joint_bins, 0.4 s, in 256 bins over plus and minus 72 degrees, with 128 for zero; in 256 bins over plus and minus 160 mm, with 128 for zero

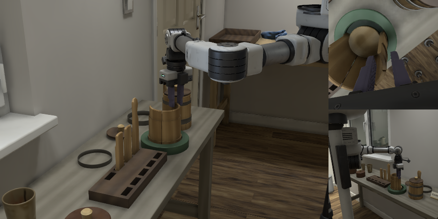R joints -62 89 91 118 -89 -89 154, 673 24 148, 0 -1 -100, -50 -87 0, 26. Torso joints 641. Base. Camera 229 1261 613, 34 -87 -35, -93 -37 0

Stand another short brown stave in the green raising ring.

119 133 123 129 121 126 113 60 126 128 128 128
